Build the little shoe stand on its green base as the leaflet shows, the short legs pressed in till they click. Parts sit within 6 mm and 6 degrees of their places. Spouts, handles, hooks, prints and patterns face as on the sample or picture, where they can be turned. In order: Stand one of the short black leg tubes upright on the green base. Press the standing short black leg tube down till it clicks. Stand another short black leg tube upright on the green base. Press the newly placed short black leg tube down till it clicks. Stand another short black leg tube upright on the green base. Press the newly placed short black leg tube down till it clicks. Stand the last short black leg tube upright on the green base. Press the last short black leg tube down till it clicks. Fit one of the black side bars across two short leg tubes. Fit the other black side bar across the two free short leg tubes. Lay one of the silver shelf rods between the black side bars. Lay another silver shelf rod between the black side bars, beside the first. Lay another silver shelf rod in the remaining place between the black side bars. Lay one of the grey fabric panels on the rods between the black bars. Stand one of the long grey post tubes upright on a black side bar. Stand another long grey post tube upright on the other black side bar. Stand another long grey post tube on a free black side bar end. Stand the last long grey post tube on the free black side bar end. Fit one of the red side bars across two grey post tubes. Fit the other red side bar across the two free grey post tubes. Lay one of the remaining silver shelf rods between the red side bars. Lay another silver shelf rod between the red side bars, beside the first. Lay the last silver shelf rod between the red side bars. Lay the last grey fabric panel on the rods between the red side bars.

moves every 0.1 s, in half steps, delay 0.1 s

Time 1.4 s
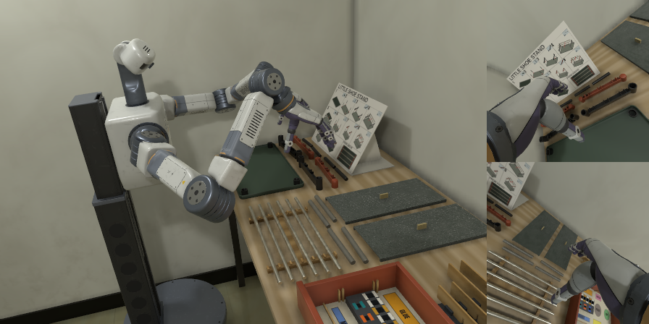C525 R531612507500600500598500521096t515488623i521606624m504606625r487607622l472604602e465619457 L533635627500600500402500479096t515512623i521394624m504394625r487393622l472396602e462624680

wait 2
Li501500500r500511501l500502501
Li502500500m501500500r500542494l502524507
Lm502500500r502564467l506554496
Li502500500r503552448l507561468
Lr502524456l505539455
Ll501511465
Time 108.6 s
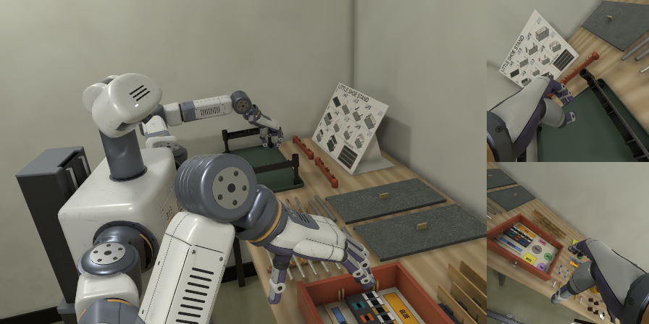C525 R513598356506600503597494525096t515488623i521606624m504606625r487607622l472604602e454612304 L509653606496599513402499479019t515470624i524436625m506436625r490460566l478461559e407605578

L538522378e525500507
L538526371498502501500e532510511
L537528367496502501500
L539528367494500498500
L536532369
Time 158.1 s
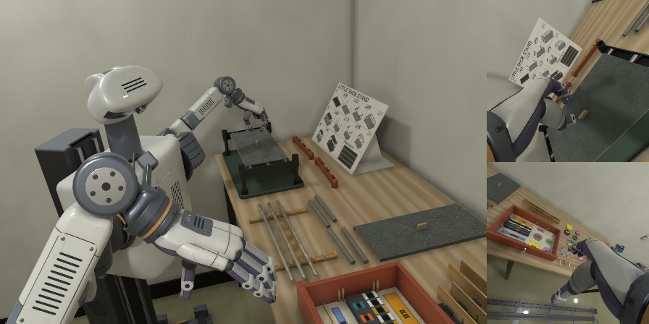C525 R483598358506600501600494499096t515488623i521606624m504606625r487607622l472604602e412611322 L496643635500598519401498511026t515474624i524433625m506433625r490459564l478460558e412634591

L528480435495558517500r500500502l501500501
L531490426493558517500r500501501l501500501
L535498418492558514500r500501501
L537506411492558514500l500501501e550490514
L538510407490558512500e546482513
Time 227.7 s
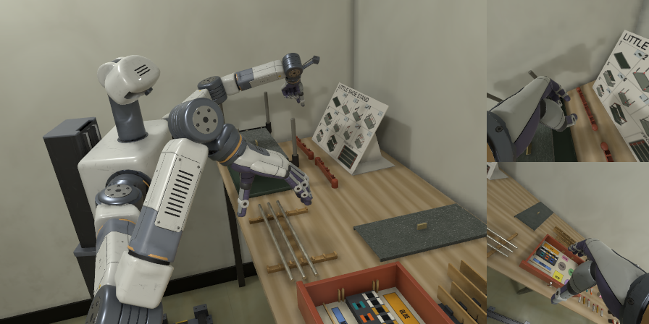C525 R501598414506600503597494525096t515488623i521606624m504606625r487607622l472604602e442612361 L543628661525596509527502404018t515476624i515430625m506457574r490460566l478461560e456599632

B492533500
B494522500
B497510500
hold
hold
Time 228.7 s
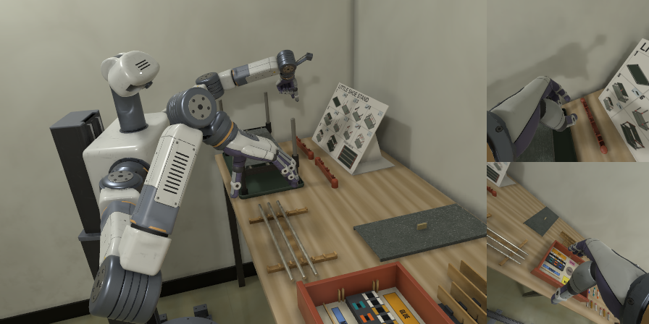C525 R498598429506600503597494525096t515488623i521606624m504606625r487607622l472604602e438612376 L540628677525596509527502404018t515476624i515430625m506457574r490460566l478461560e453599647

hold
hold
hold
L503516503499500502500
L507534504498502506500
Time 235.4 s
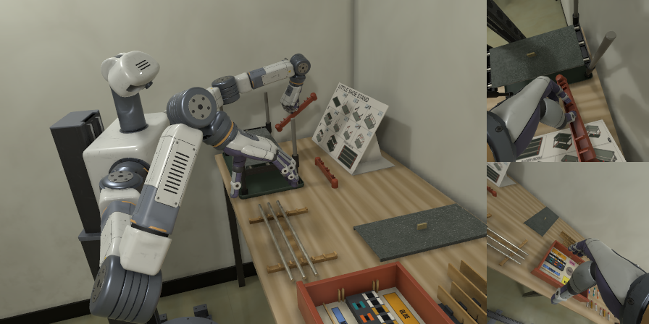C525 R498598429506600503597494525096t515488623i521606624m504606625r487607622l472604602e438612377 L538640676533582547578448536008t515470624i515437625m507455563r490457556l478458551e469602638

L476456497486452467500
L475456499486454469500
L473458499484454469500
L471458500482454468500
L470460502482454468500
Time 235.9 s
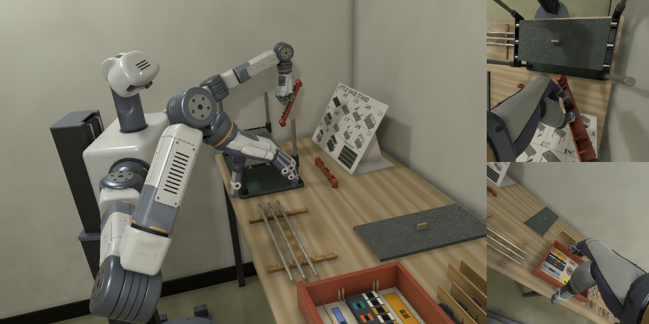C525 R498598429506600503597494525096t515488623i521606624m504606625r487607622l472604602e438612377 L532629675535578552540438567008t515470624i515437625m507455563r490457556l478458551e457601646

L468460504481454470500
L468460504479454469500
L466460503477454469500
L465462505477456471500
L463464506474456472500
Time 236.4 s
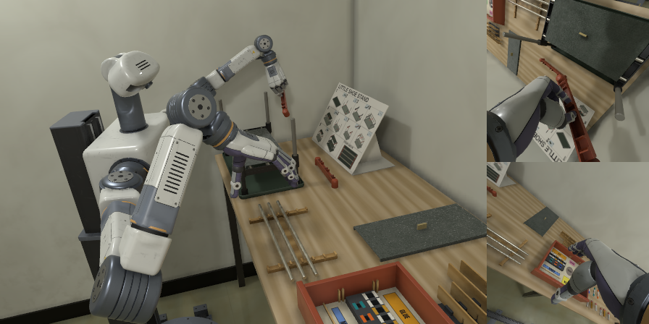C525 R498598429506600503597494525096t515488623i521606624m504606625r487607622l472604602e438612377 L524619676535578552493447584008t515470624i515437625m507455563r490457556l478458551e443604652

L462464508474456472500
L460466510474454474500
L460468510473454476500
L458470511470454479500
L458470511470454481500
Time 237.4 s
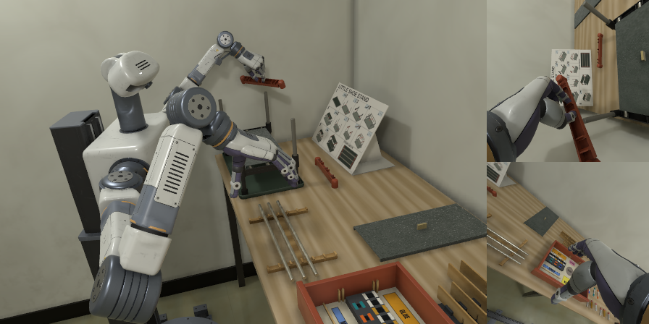C525 R498598429506600503597494525096t515488623i521606624m504606625r487607622l472604602e438612377 L503605681528589537420501559008t515470624i515437625m507455563r490457556l478458551e417612656

L455490519468452495500
L465492515474462497500
hold
L496498501496494501500
hold
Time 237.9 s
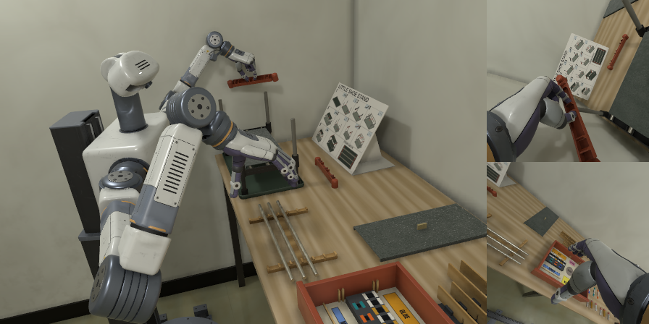C525 R498598429506600503597494525096t515488623i521606624m504606625r487607622l472604602e438612377 L494603684521594525406513532008t515470624i515437625m507455563r490457556l478458551e411616655

hold
L483502508489482503500
L467504516476464504500
L459508522469452508500
L461514520470452510500
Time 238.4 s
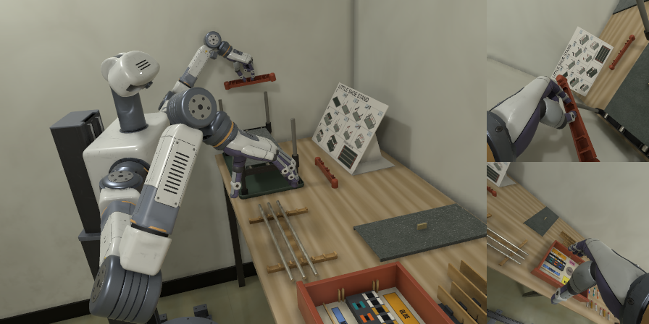C525 R498598429506600503597494525096t515488623i521606624m504606625r487607622l472604602e438612377 L490603685516597518402513515008t515470624i515437625m507455563r490457556l478458551e410616655

L471522515473458513500
L480528511477464515500
L487530509482470514500
L492528506487478511500
L497522503494488507500
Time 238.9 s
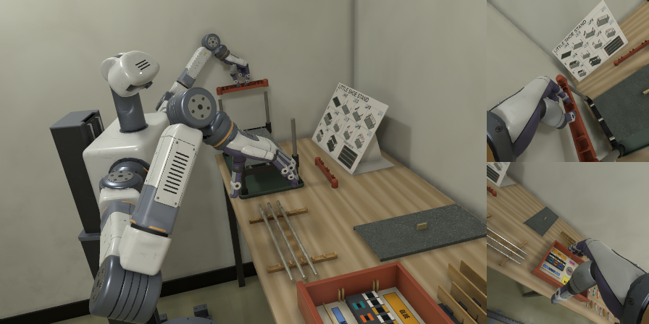C525 R498598429506600503597494525096t515488623i521606624m504606625r487607622l472604602e438612377 L484610688502600501402503481008t515470624i515437625m507455563r490457556l478458551e407616655

L500514500
L500506500
hold
L500500500
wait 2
L501502502496498501500
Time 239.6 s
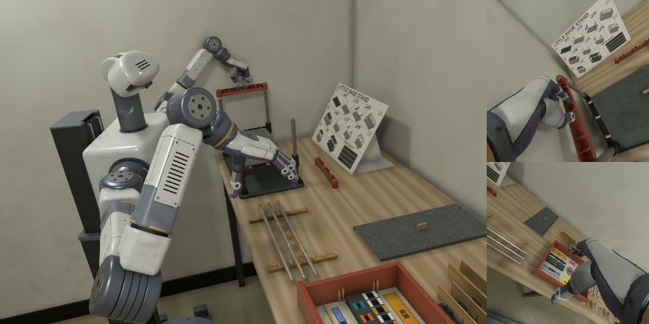C525 R498598429506600503597494525096t515488623i521606624m504606625r487607622l472604602e438612377 L484612688500600500402500478008t515470624i515437625m507455563r490457556l478458551e406617654

L503506503493498502500
L505510504
L504512501
L500514500
L498514499
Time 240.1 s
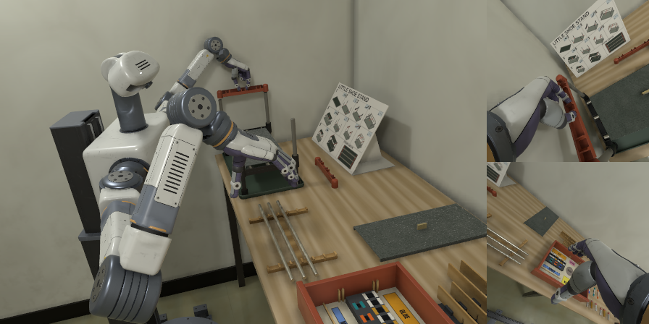C525 R498598429506600503597494525096t515488623i521606624m504606625r487607622l472604602e438612377 L484614689499600497403499477008t515470624i515437625m507455563r490457556l478458551e406616655

L498510499
L500504500
hold
hold
L501508498e502506501
L499514498
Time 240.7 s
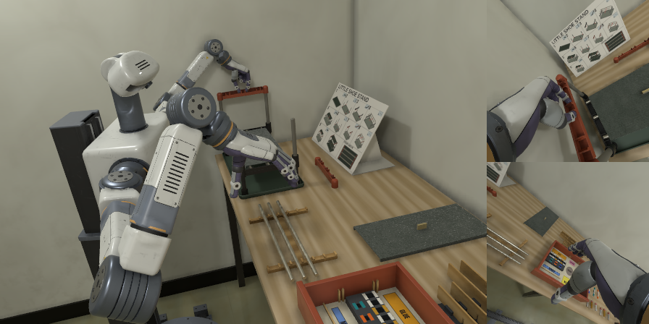C525 R498598429506600503597494525096t515488623i521606624m504606625r487607622l472604602e438612377 L484616688499600497403499477008t515470624i515438625m507455563r490457556l478458551e405617654

L499518498
L499516498
L499514498
L501512498
L500508500t502490498
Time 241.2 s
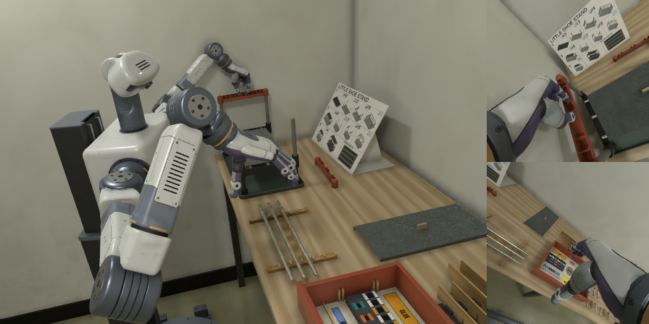C525 R498598429506600503597494525096t515488623i521606624m504606625r487607622l472604602e439612377 L484620688499600497403499477008t515470624i515437625m507455563r490457556l478458551e403619654

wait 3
L500500500t501495499i501504499
L500498500t500501500i500501500
Lt500502500i500498500
L500496500t500504500i500496500
Lt500507500i500493500m500500502r500501502l500501501
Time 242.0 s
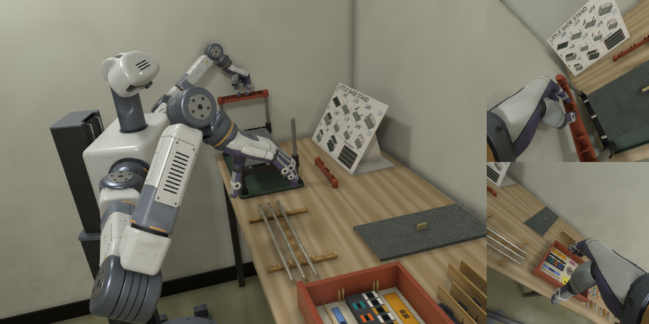C525 R498598429506600503597494525096t515488623i521606624m504606625r487607622l472604602e438612377 L484620688499600497403499477011t515472624i515436626m507455563r490457556l478458551e403619654

Lt500505500m500500504r500503503l501503503
Lm500500506r500502506l500501504
Lm500500506r500501504l500501503
Lm500500506r500500503l500499504
L500494500m500500502r500500502l501501504
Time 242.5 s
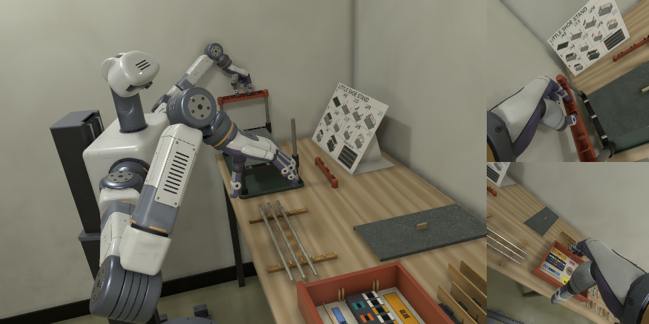C525 R498598429506600503597494525096t515488623i521606624m504606625r487607622l472604602e439612377 L484620688499600497403499477020t515477624i515429626m507456570r490460561l478460555e403619654

L500484500m500500502r500500502l501501504
L500472500m500500502r500500502
L500466500r500500502
L488474499r500500502
L465490501m500501501
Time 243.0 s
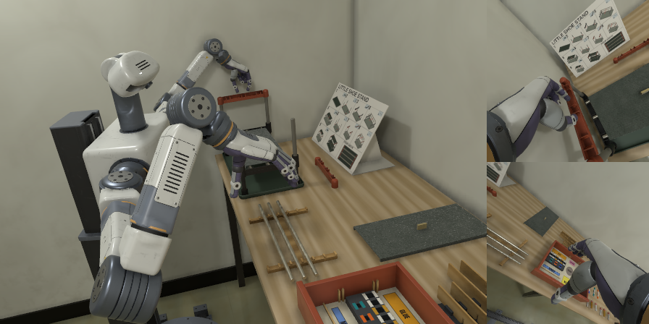C525 R498598429506600503597494525096t515488623i521606624m504606625r487607622l472604602e438612377 L483614688499600497403499477020t515477624i515429626m507456574r490460565l479461559e406617654

L446502502e471518494
L437508503e463526490
L452510501498500499500
L475516499
L494516498
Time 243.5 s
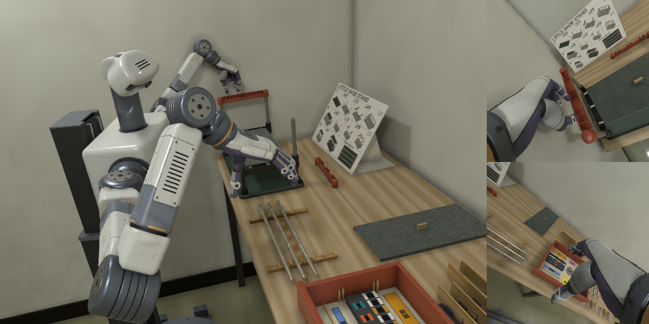C525 R497598429506600503597494525096t515488623i521606624m504606625r487607622l472604602e438611376 L472616688500600496403499477019t515477624i515429626m507457574r490460566l479461559e398621652

L500514500
L502510501
L500508500
L499504502
L499494502
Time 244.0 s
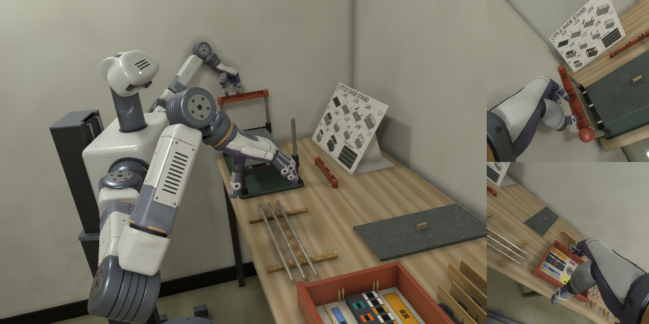C525 R498598429506600503597494525096t515488623i521606624m504606625r487607622l472604602e438611376 L472617688500600496403499477019t515477624i515429626m507457574r490460566l479461559e397622652

L501490502
L502490501
hold
hold
hold
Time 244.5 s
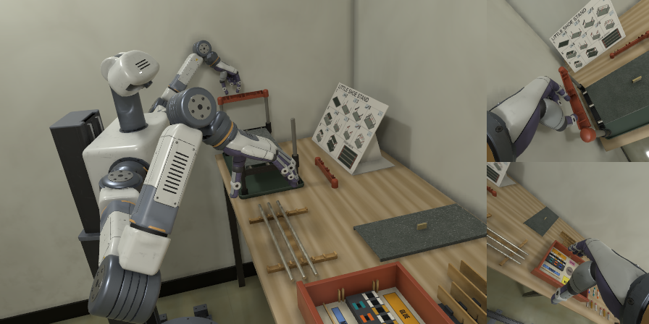C525 R498598429506600503597494525096t515488623i521606624m504606625r487607622l472604602e438611376 L472616688500600496403499477019t515477624i515429626m507457574r490460566l479461559e398621652

L500488500502500501500i500501500
L500478500504502499500
L501478496511508497500
L505488491521516493500
L513496483531526494500
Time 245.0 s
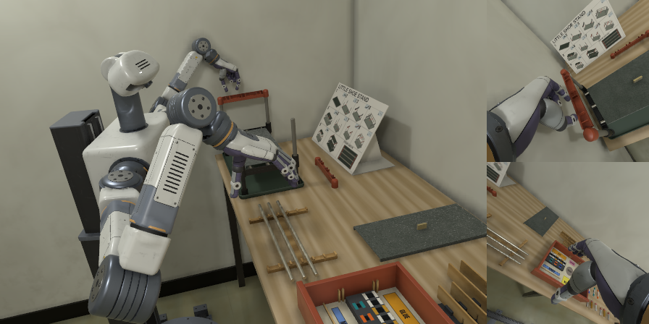C525 R498598429506600503597494525096t515488623i521606624m504606625r487607622l472604602e438611376 L472612687502600504402502482019t515477624i515430626m507457574r490460566l479461559e398621653

L519502476537532494500
L532506467540538497500e491516495
L543512458539542500500
L553518450538544506500
L563526445534548511500
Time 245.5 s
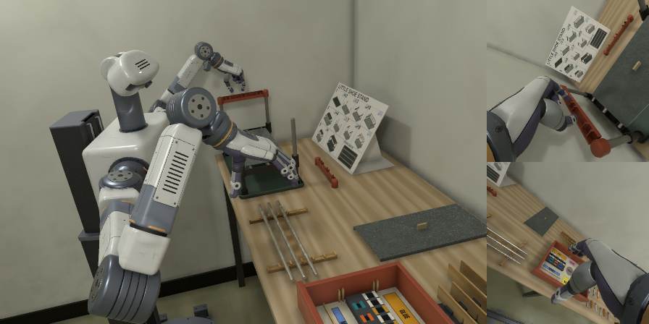C525 R498598429506600503597494525096t515488623i521606624m504606625r487607622l472604602e438611376 L480614681508595531401504512019t515477624i515430626m507457574r490460566l479461559e396623652

L571530439527550516500
L579536432519552520500
L583540432510552524500
L586544430503554526500
L588546431494554528500
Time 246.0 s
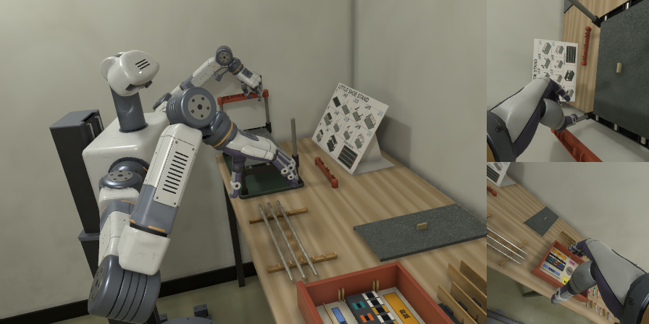C525 R498598429506600503597494525096t515488623i521606624m504606625r487607622l472604602e438611376 L500623665510589544419482556019t515477624i515430626m507457574r490460566l479461559e409616655

L588550429489552526500
L587552433481550524500
L585554432477550523500
L585554434471550521500
L587558433469548521500
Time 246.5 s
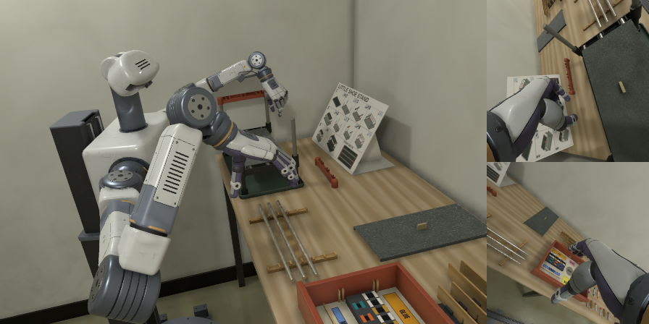C525 R498598429506600503597494525096t515488623i521606624m504606625r487607622l472604602e438611376 L522636647506597524456481588019t515477624i515430626m507457574r490460566l479461559e435608654

L589564433467546516500
L589570431467542514500e628498448
L590574429475528508500
L590576429486514505500
L584582430
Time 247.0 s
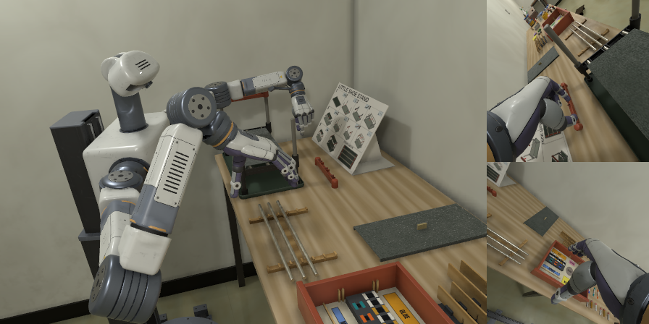C525 R498598429506600503597494525096t515488623i521606624m504606625r487607622l472604602e438612377 L542651631500600501484499599019t515477624i515430626m507457574r490460566l479461559e460608645

L579584431498502499500
L568580440
L560574448501500498500
L543562464
L530552475
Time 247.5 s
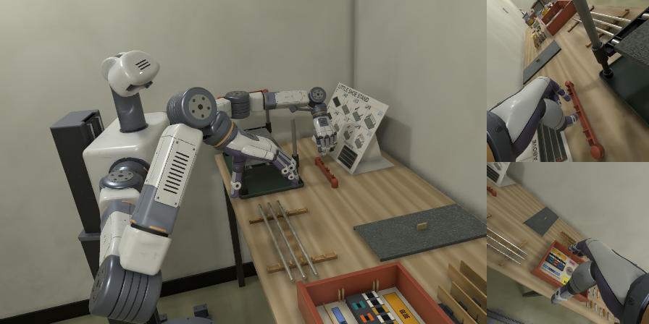C525 R498598429506600503597494525096t515488623i521606624m504606625r487607622l472604602e438611377 L559671616499600500485500599019t515477624i515430626m507457574r490460566l479461559e479615630

L514530487
L505512495
hold
hold
hold
L498516501
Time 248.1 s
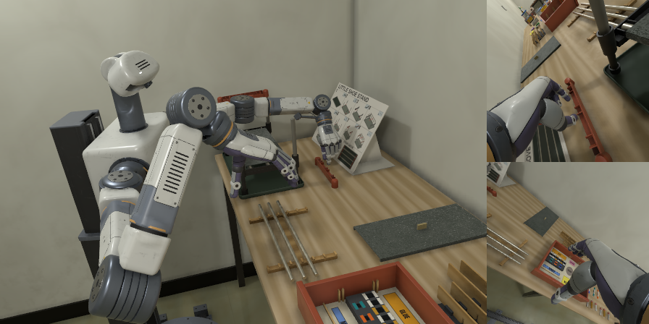C525 R498598429506600503597494525096t515488623i521606624m504606625r487607622l472604602e438612377 L562676614500600500485500599019t515477624i515430626m507457574r490460566l479461559e484619625

L498532501
L498540501
L500534500
L500528500
L500520500
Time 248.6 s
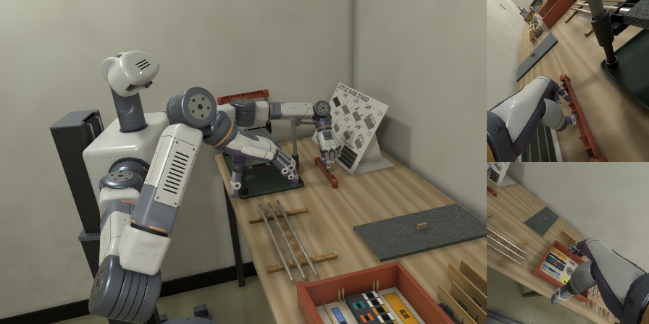C525 R498598429506600503597494525096t515488623i521606624m504606625r487607622l472604602e438612377 L562684614500600500485500599019t515477624i515430626m507457574r490460566l479461559e484622624

hold
hold
L500500500
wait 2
Lt500495500i500506500
hold
Lt500495500i500506500
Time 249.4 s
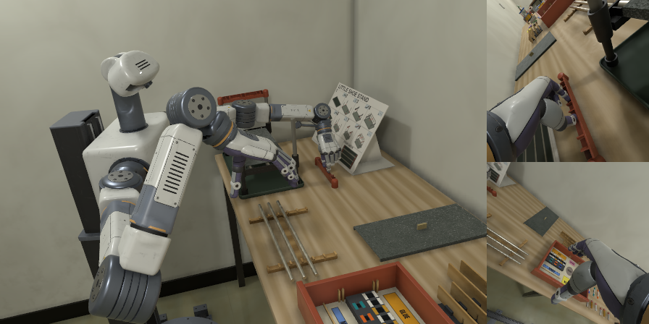C525 R498598429506600503597494525096t515488623i521606624m504606625r487607622l472604602e438612377 L562686614500600500485500599018t515476624i515431626m507457574r490460566l479461559e484623623

Lt500495500i500506500
Lt500496500i500506500
Lt500498500i500503500
Lt501496499i501506498
Lt501491497i502509496m500500497r500499498l500499498
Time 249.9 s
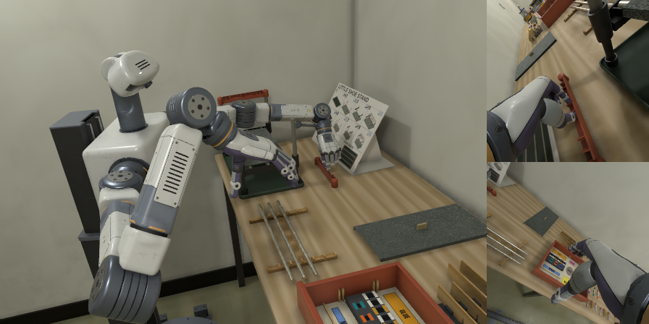C525 R498598429506600503597494525096t515488623i521606624m504606625r487607622l472604602e438612377 L562685614500600500485500599009t515471625i515437626m507457574r490460566l479461559e484623623

Lt501489497i502511496r500500497l501500497
Lt501489497m500500497l501500497
L500492500m500500497r500500497l501499497
L500478500m500500497r500500497l501500498
L500466500501508496500m500500497l500500498
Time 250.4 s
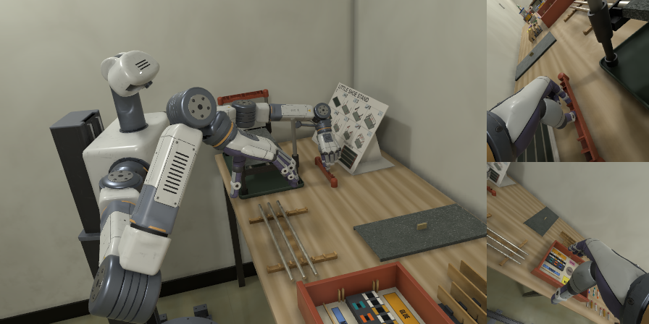C525 R498598429506600503597494525096t515488623i521606624m504606625r487607622l472604602e438612377 L562684614500600500485500599008t515471624i516438625m507456569r490460561l479460555e484622624

L498460499501518490500m500500497r500500497l500500498
L499456498500532484500
L498452499501540480500m500500497r500499497l500499498
L499448498504546478500
L499446498504550476500m500500497l500499498
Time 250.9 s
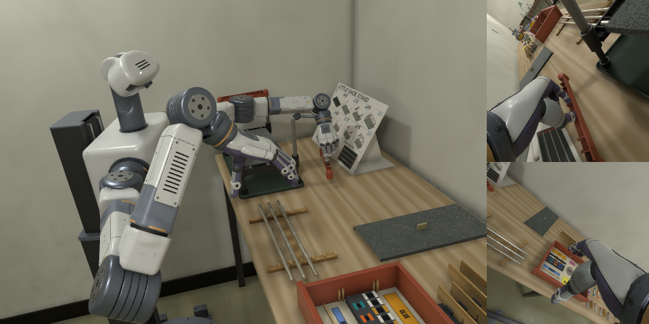C525 R498598429506600503597494525096t515488623i521606624m504606625r487607622l472604602e438612377 L562673614514599500512498599008t515471624i516438625m507456565r490459557l479460552e483617626

L501444498507554475500
L501448498509554475500m500499498r499499499l500499499
L501450496511552476500
L499452496513552477500
L499452496515552477500r500498499
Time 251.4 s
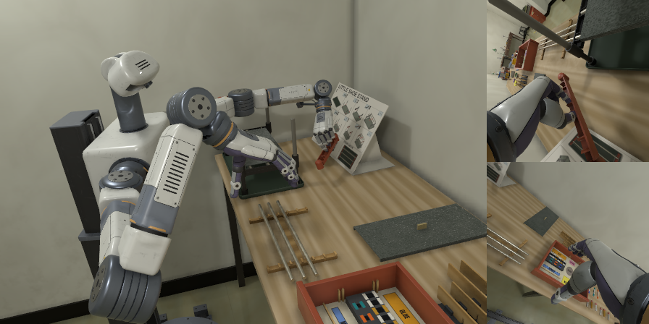C525 R498598429506600503597494525096t515488623i521606624m504606625r487607622l472604602e438612377 L563660613534594497552484584009t515470624i516438625m507455563r490458556l478458551e483611626

L499454498517552476500
L499454496519552476500
L497456495520550479500
L497456495520550479500e487468509
L497458495523550477500
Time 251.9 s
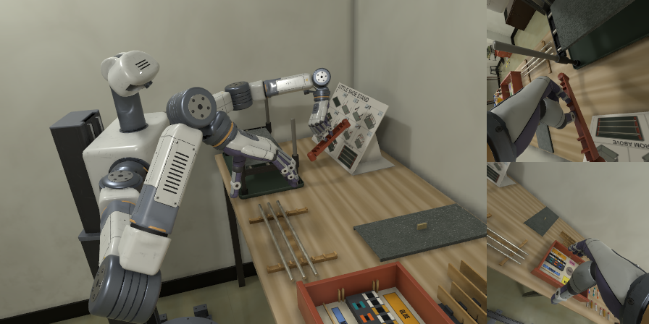C525 R498598429506600503597494525096t515488623i521606624m504606625r487607622l472604602e438612377 L563650612548587493576462553009t515470624i516438625m507455563r490457556l478458551e482606627

L495458495525548478500
L493458494526548480500
L493458496526546480500
L493460494529546479500
L492460492531546479500
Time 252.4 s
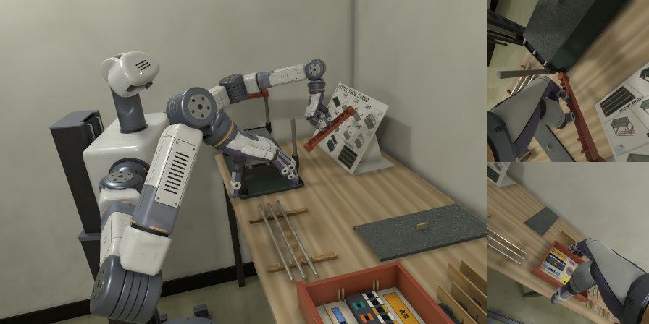C525 R498598429506600503597494525096t515488623i521606624m504606625r487607622l472604602e439612377 L562639610560579489580441509009t515470624i516438625m507455563r490457556l478458551e478599631

L489460493533546480500
L486462492534546482500
L486462492536544483500
L484462489536544483500
L482462491536542483500
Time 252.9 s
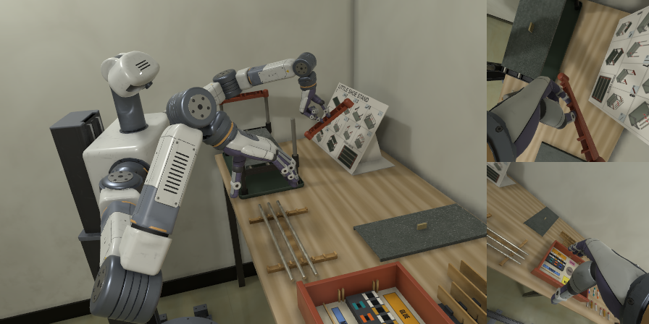C525 R498598429506600503597494525096t515488623i521606624m504606625r487607622l472604602e439612377 L560629608567573486564434461009t515470624i516438625m507455563r490457556l478458551e472595635

L480462490537542485500
L478462490539542486500
L476462489541542488500e475484514
L474462489541540488500e475486514
L472462488542540491500e473484513
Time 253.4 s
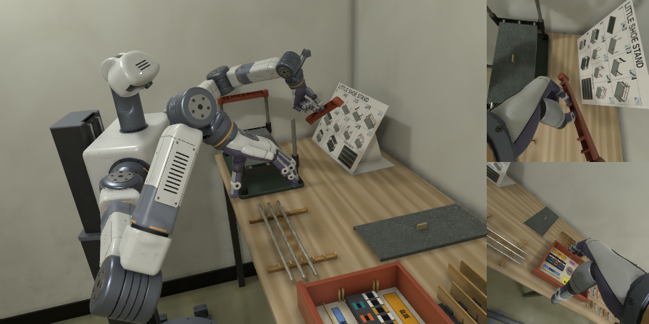C525 R498598429505600503597494525096t515488623i521606624m504606625r487607622l472604602e439612377 L554619606570570484534448422009t515470624i516438625m507455563r490457556l478458551e466592638

L468464487541540493500
L466464487543540495500
L464466488542540497500
L462466487542542499500
L458468486543542502500
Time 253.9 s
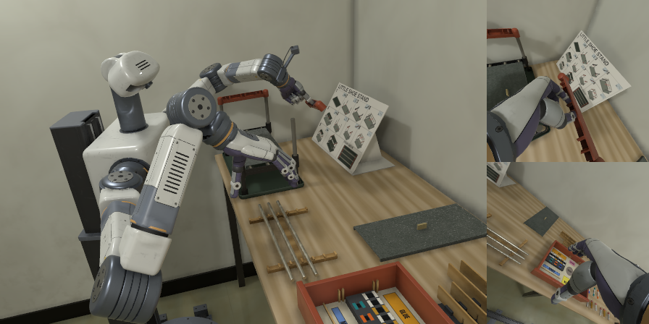C525 R498598429506600503597494525096t515488623i521606624m504606625r487607622l472604602e438612377 L546611602568572485501479402009t515470624i516438625m507455563r490457556l478458551e460590642

L456468486543542503500
L454470485542542505500
L452472485539542509500
L450474484539542511500
L448476484538542514500
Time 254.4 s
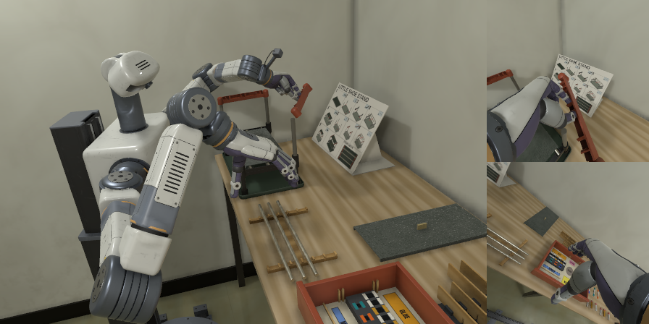C525 R498598429506600503597494525096t515488623i521606624m504606625r487607622l472604602e438612377 L535603599559580489466513407009t515470624i516438625m507455563r490457556l478458551e452590646

L446480485536544518500
L444484485533544522500
L444486485530544525500
L456490488523536521500
L475496493513520512500
